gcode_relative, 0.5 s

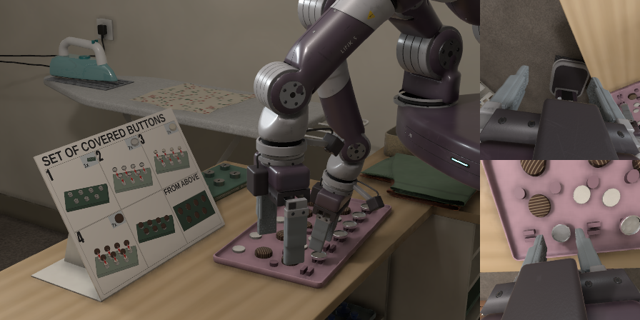R 290 -179 837, 16 -17 -97, -70 -71 1, 47. L 535 192 1039, 0 0 -100, 0 -100 0, 94. Base. Camera 910 1104 1503, -31 -89 -33, -95 33 0

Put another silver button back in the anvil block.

T1 G91 G1 X0.2 Y-1.5 Z-0.6
